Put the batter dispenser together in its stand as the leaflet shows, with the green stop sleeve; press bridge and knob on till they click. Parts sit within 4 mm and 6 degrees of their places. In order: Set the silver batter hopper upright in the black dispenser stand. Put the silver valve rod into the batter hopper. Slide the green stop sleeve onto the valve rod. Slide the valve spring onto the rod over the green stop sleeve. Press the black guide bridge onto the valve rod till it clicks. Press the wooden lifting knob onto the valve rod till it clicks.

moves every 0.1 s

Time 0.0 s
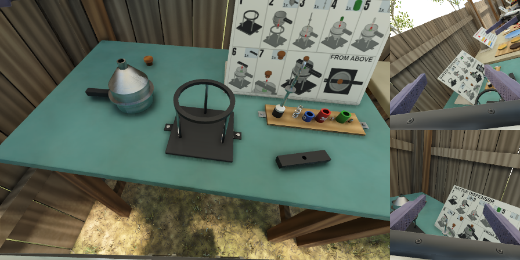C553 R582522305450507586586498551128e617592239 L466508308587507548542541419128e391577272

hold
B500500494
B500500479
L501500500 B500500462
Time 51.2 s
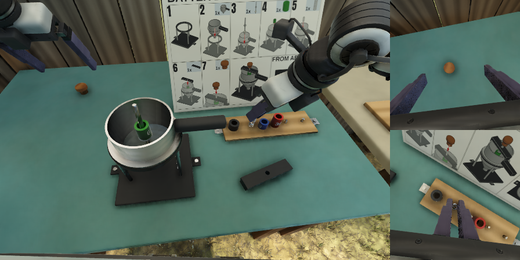C553 R537592328480592533586500551013e619541276 L412577356497591542600500508128e378547270

R497469498
R493468496500498500500
R483468492500496500500
R473469488500494500500
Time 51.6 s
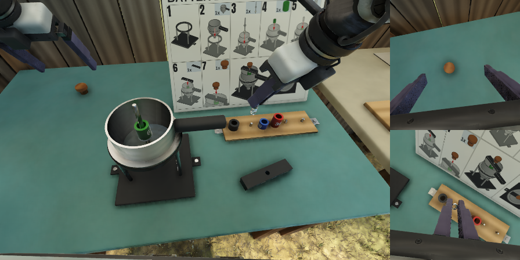C553 R533578326479592533584500554013e615535279 L412577356496591542600500508128e378547270

R465470484500492500500e477479518
R461472482500491500500
R459473481500491500500
R459473480500491500500
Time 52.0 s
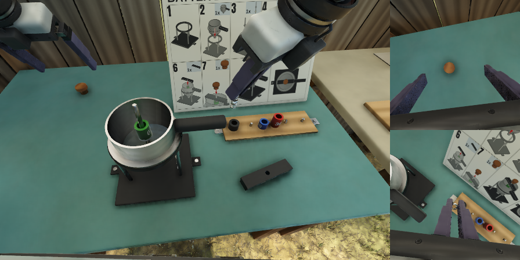C553 R517565319476592530577499564013e604526287 L412577356496591542600500508128e378547270

R460473481500491500500
R460473481500491500500
R460473481500491501500
R459473481500491501500
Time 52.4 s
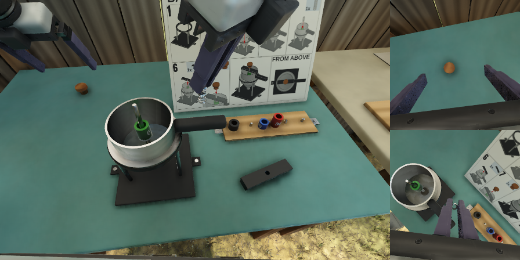C553 R499553310472592527568499574013e589517293 L412577356496591542600500508128e378547270

R460473480500490500500
R460474480500490500500
R460476481501491501500
R463481483501492501500
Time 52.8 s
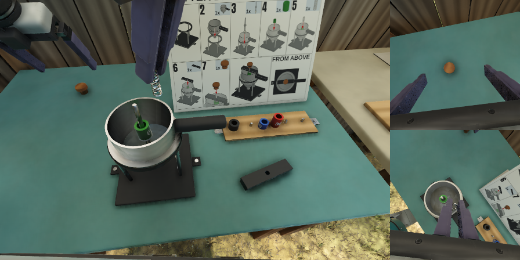C553 R482542301469592522556499583013e572508294 L412577356496591542600500508128e378547270

R476495489500495501500
R490509495
R498509499500499500500
R500503500
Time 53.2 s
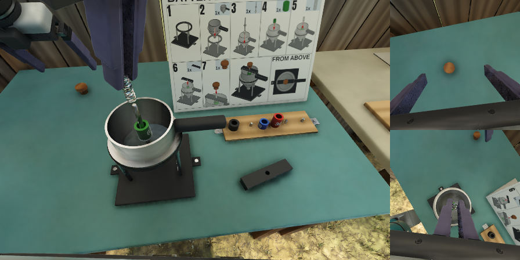C553 R475542297467592521552499585013e566508294 L412577356497591542600500508128e378547270

R500501500500500500500
hold
hold
R501502500
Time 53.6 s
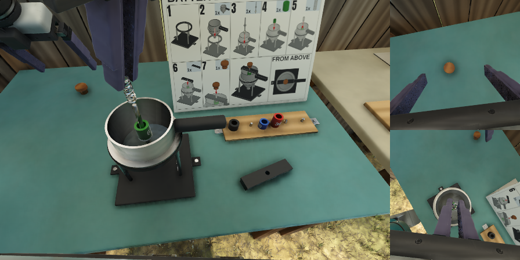C553 R475542297467592521552499585013e566508294 L412577356497591542600500508128e378547270

R501506500
R500510500
R500513500
R500518500
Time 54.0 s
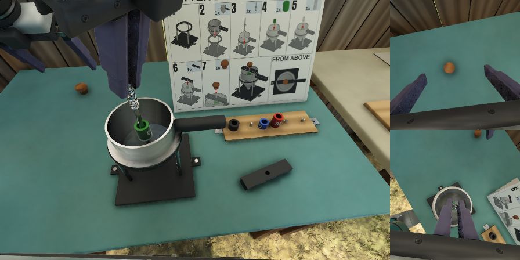C553 R475546297467592521552499585013e567510295 L412577356497591542600500508128e378547270

R500523500
R500521500
R500517500
R500511500
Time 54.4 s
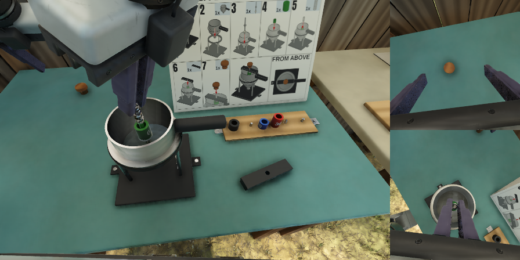C553 R475555297467592521552499585013e568514297 L412577356497591542600500508128e378547270

R500507500
R500504500
R500503500
R500502500
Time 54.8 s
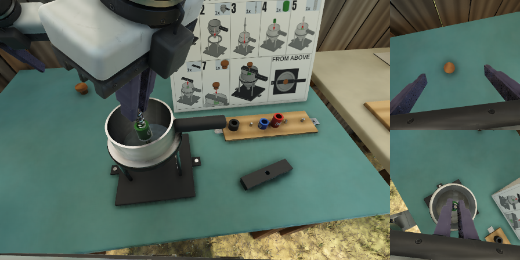C553 R475558297467592521552499585013e568515297 L412577356497591542600500508128e378547270

hold
hold
R500506500
R500512500
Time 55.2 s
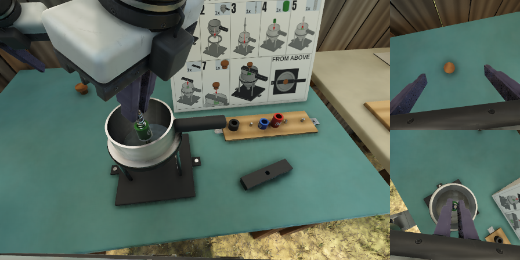C553 R475559297467592521552499585013e569516297 L412577356497591542600500508128e378547270

R500513500
R500510500
R500506500
R500503500500500500516
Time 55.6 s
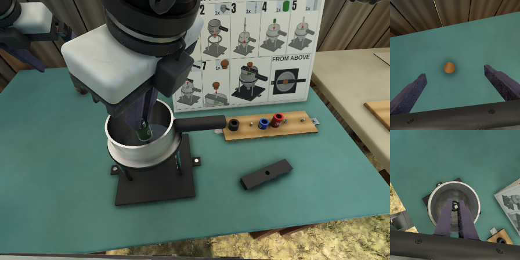C553 R475563297467592521552499585013e569518298 L412577356497591542600500508128e378547270

hold
hold
hold
hold
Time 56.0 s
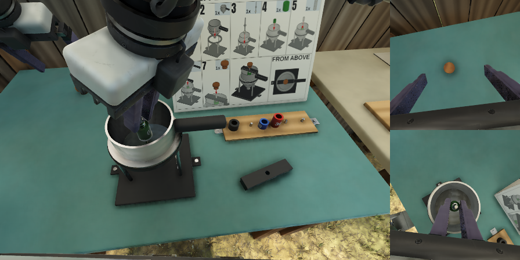C553 R475564297467592521552499585029e569518298 L412577356497591542600500508128e378547270

hold
hold
hold
R505486497
R511473493500499500500
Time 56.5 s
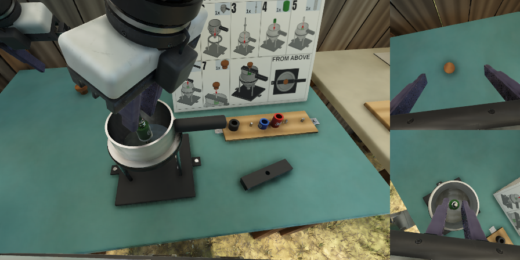C553 R477559296467592521552499586029e570517297 L412577356497591542600500508128e378547270

R520471492500496500500
R529478493500493500504
R539491495500488500500
R547504497499484499507
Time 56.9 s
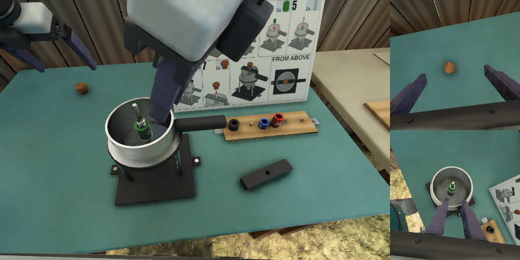C553 R491552294464592517539499592029e582517295 L412577356497591542600500508128e378547270

R550510498499483499500
R549513498499482499510
R547516497499482499500
R546518497499482499503
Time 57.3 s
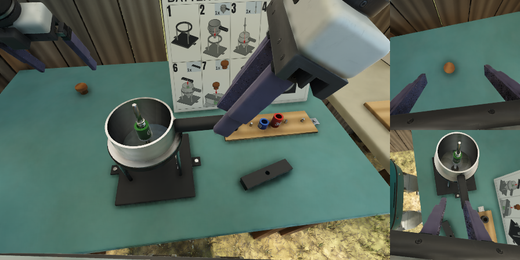C553 R513558293462592506513499599042e603530289 L412577356497591542600500508128e378547270

R544522498499482499500
R541526498500482499504e532524473
R537531498500482499500e528523472
R534535498500482499503e523521473
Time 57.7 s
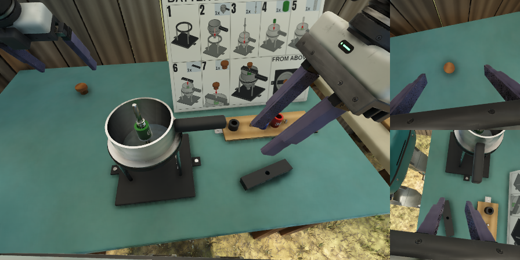C553 R530571293462592495486499599049e618541277 L412577356497591542600500508128e378547270

R531539498500482499500
R529541498500482499500
R523535498500485499500
R517526499500489499500
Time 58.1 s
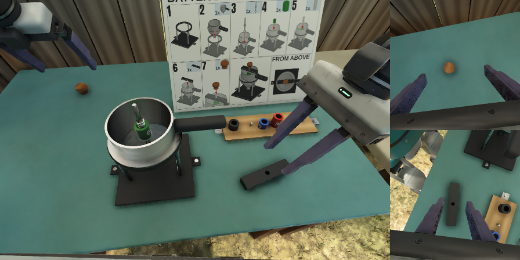C553 R542587292465592486462500593049e626550266 L412577356497591542600500508128e378547270

R509514500
R503504500
hold
hold
hold
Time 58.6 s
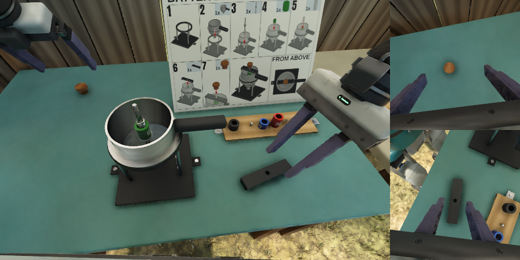C553 R543589292465593485460500592049e627551264 L412577356497591542600500508128e378547270

R497512499
R494524498
R493527498
R494524498
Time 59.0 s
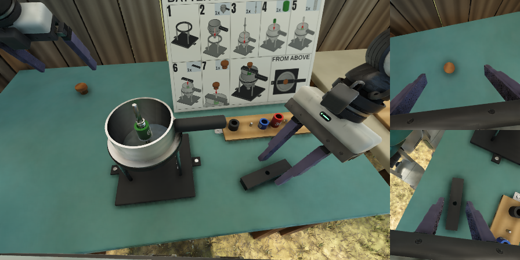C553 R541598291466593485460500592049e626554264 L412577356497591542600500508128e378547270

R496517498500499500500
R498509499
R499503500
hold
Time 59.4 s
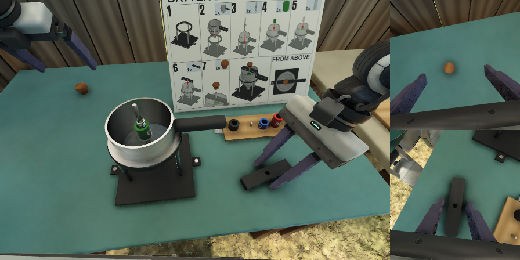C553 R540602291466593485459500591049e626556263 L412577356497591542600500508128e378547270

R500500500
R500500500500500500460
R500500500500501500460
R500501500500501500460
R500501500500500500460
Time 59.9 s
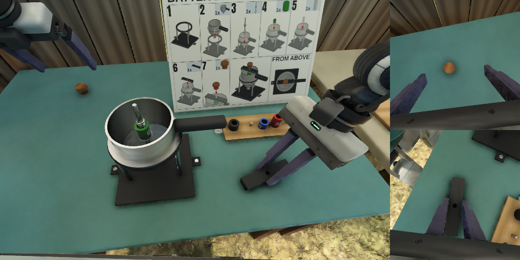C553 R540602291466593485460500592027e626556263 L412577356497591542600500508128e378547270

R500500500500500500473
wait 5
R500487500
R498472500
R494463501500501500500
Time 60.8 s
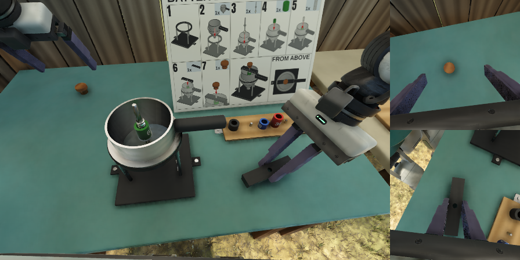C553 R540596291466593485460499592027e626554265 L412577356497591542600500508128e378547270

R489459502499502500500
R485454502499503500500e486481524
R481451502500504500500e483477526
R479451502500505500500e479475527
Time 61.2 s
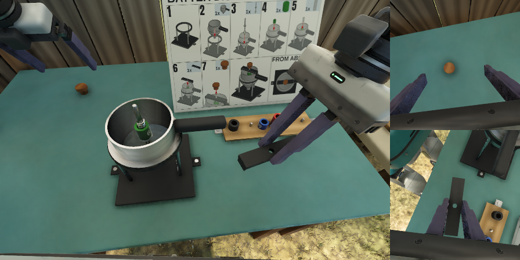C553 R533577292465593487464500593027e619546275 L412577356496591542600500508128e378547270

R478451502500505500500e478474526
R474453503500504501500e473472525
R469457504500505501500
R462463504500506500500
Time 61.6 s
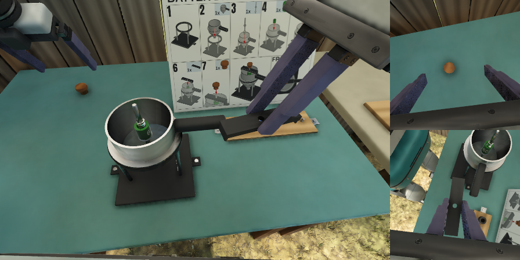C553 R522556293464593489471500596027e607534286 L412577356496591542600500508128e378547270

R457469504501505500500
R452479505501505501500
R449488506500505501500
R447494506500505501500
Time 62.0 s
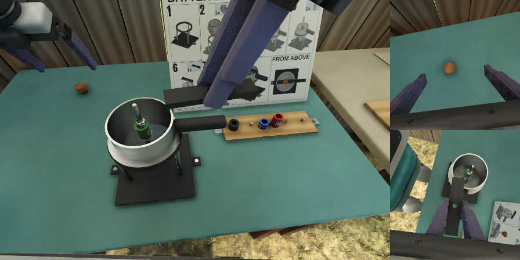C553 R501545294464593492479501598027e588523294 L412577356496591542600500508128e378547270

R446499506501505501500
R448503506501505501500
R454506506501504501500
R471511504
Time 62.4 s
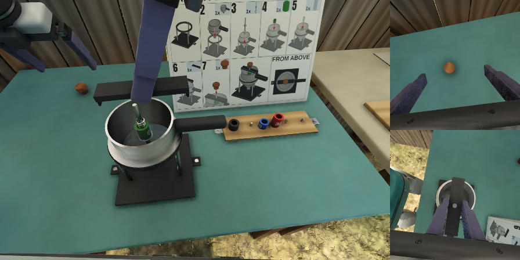C553 R481546296464593494485500599027e570518298 L412577356496591542600500508128e378547270

R488515502
R497511501500501502500
hold
R501501500500500500500
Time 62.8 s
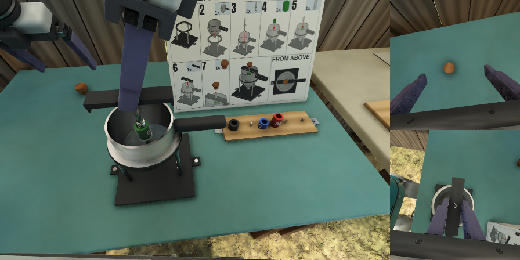C553 R475550297462593495487500599027e568520299 L412577356497591542600500508128e378547270

hold
hold
R500500500
R500501500
R500505500
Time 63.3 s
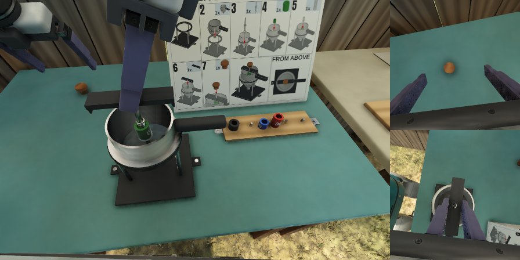C553 R476551297463593495487500599027e569520299 L412577356497591542600500508128e378547270

R500507500
R500508500
R500510500
R500514500
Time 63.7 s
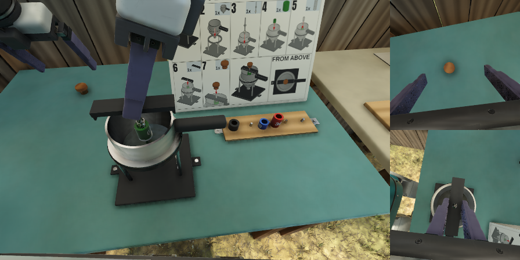C553 R476555297463593495487500599027e569523299 L412577356497591542600500508128e378547270

R500516500
R500514500
R501510500
R501507500
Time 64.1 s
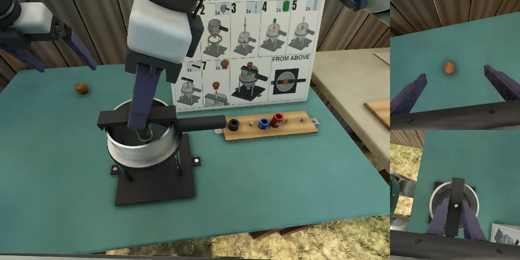C553 R476561296463593495487500599027e571526300 L412577356497591542600500508128e378547270

R500505500
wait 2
R499504500
R499507500
R498511500
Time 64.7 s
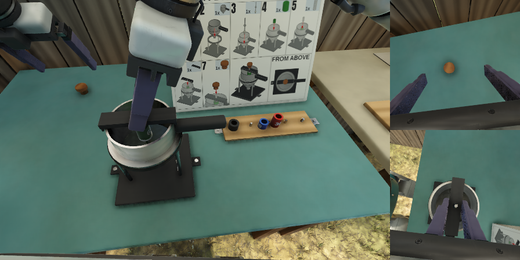C553 R476562297462593496487499599027e571527300 L412577356497590542600500508128e378547270

R498514500
R497515500
R497516500
R497517500
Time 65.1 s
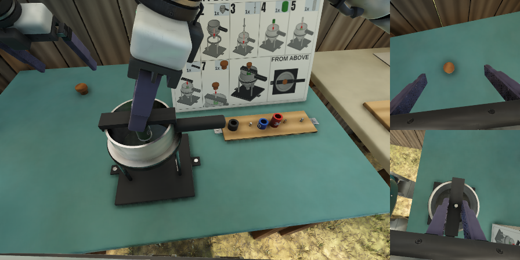C553 R475562297462592496487499599028e571527300 L411577356496590543600500508128e377548270

hold
hold
R498513500
R498509500
R499505500
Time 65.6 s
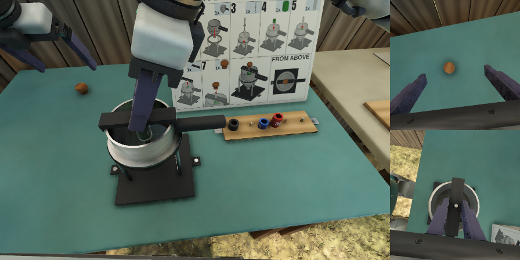C553 R475562297461592496487499599027e571527300 L411577356496590542600500508128e377547270

R499501500
R500499500
R500497500
hold
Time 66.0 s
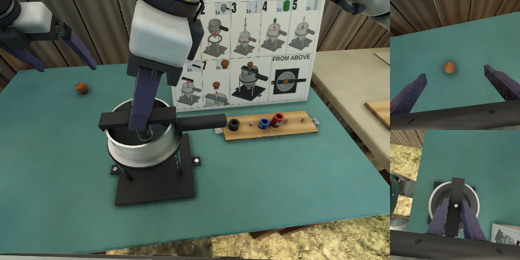C553 R476561297463593495487500599027e571527300 L412577356497591542600500508128e378547270

R500497500
L500500500
hold
hold
R500500500
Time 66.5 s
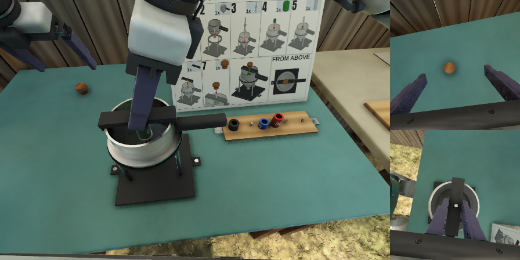C553 R476561297463593495487500599027e571526300 L412577356497591542600500508128e378547270

R500502500500500499518
hold
R500501499500500500500
hold
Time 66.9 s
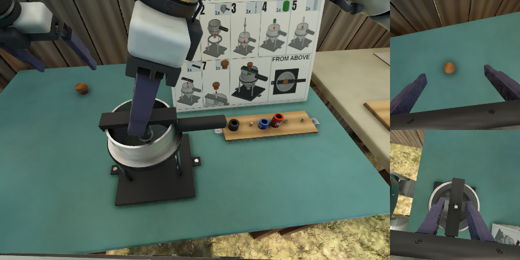C553 R476562296463593495487500599045e570527300 L412577356497591542600500508128e378547270

hold
hold
R507486501 L494510504499504500465
R516474502500501500500 L488520508499508500460
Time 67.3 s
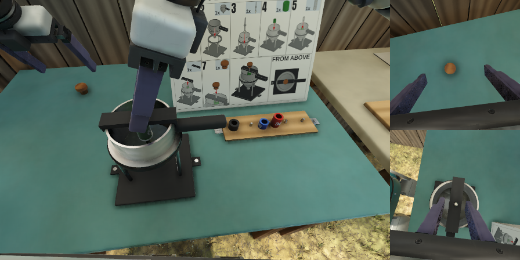C553 R478558297463593496487500599045e571525299 L410580357498591542600500504128e377548269

R528479503500505500500 L486524509499510500460
R539491504500510499500 L487522508499509500460
R547501505499513499500 L493513505499505500460
R550508505499514500503 L498504502500502500471
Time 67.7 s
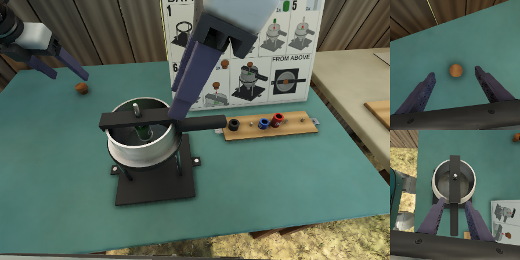C553 R495555299463593501503500600045e585524296 L406587360503592540600500493088e377550267

R551511505500515499500e549508480
R551511504500515499504e546507476
R550511504499515499500e544509473
R549511505499514499500
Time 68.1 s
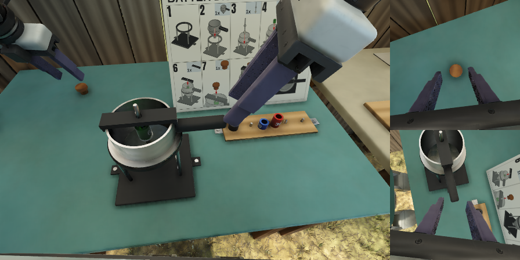C553 R515559301464593508523500597049e607529286 L405588360503591540600500493059e376550267

R541509504500512499500
R531507503500509499500
R516504502
R505501501
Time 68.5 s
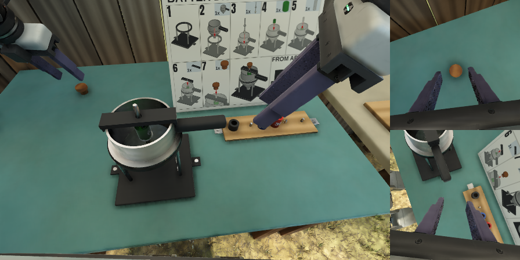C553 R529562303466593513536500593049e617532277 L405587360503591540600500493059e376550267

R500500500
hold
hold
hold
L501512504
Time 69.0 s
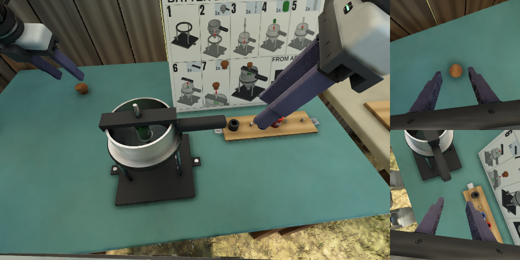C553 R529562303466593513536500593049e617532277 L405587360503591540600500493059e376550267

L502524507
L502528508
L501524506
L500516504
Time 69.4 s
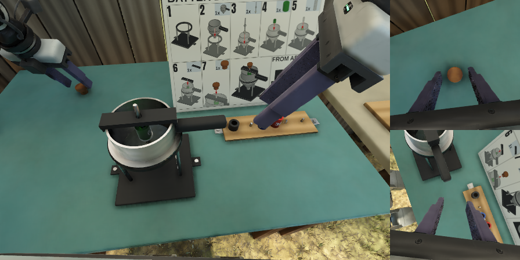C553 R529562303466593513535500593049e617532277 L406598363503592540600500493059e378554268

L500509502
hold
L500501500
L500500500500500500460
L500501500500500500460
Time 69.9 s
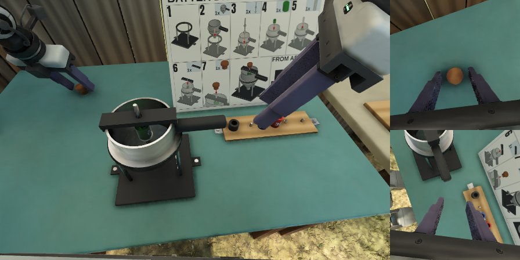C553 R529562303466593513535500594049e617532277 L406601364503591540600500493059e378555268

L500501500500500500460
hold
L500500500500500500460
L500500500500500500490
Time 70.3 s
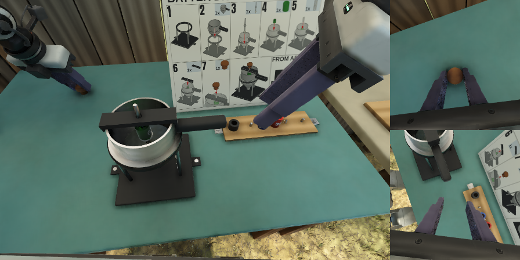C553 R529562303466593513535500594049e617532277 L406601364503591540600500493034e378555268

L500500500500500500490
L500500500500500500490
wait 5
L501486499
L503473497500501500500
L512467489500503500500
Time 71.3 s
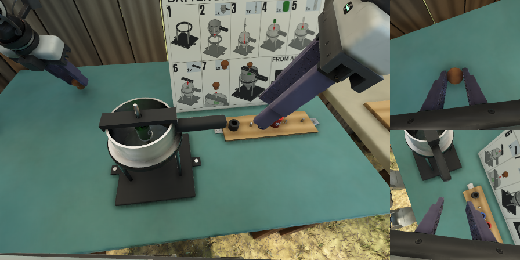C553 R529562303466593513535500593049e617532277 L407593363503591540600500492034e378553269

L522469479499506500500
L530472472499509500500
L534474468500510500500
L535475466500510500500
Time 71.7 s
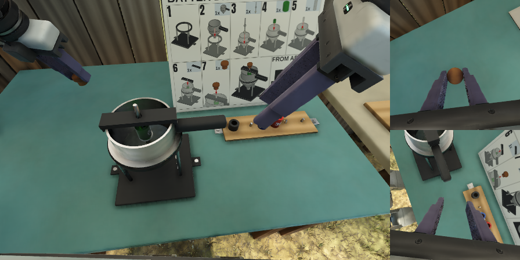C553 R529562303466593513535500594049e617532277 L421581350508591540598500479034e376550267

L536475465499511500500
L536475465499511499500
L537475466499511499500
L537474466499511499500
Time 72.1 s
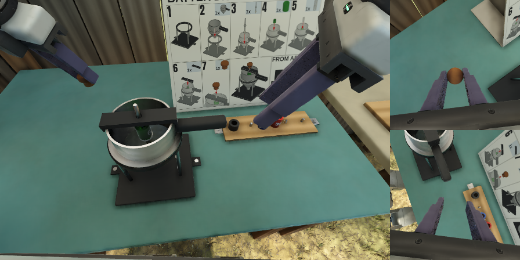C553 R529562303466593513535500594049e617532277 L437570335515591538593500464034e376546268

L537474466499511500500e506488511
L536475465500511500500e507480511
L537475465499511499500e509478511
L537475465499511499500e511475512
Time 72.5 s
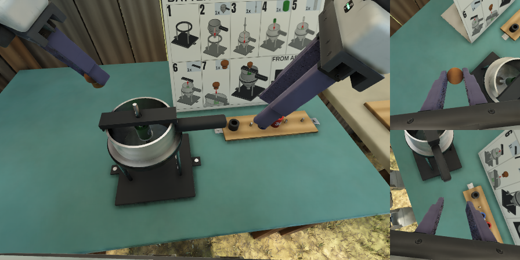C553 R529562303466593513535500594049e617532277 L451559322520591536587500451034e380539273

L536474465499511500500e512472512
L536475465500511500500e514468510
L536475466500511499500e516470510
L536477466499511499500
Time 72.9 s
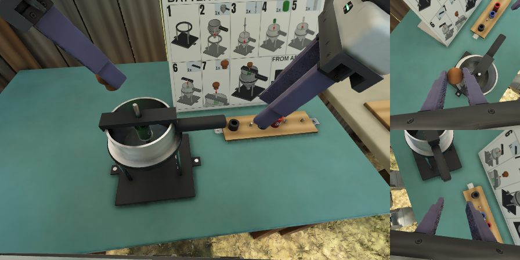C553 R529562303466593513535500594049e617532277 L469547305526591532577501436034e386525278

L533481468499510499500
L522496479499506499500
L510509491500503500500
L502510498
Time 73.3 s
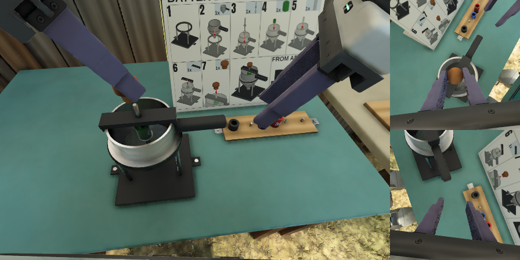C553 R529562303466593513535500594049e617532277 L477546298528591529571501430034e392521283

hold
L500500500499500499500
hold
L500500500500500500500
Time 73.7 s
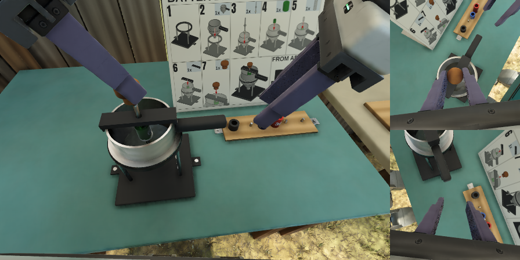C553 R529562303466593513535500594049e617532277 L477547297529591528571499430034e392522282

L501502500
L501505500
L501506500
L501506500
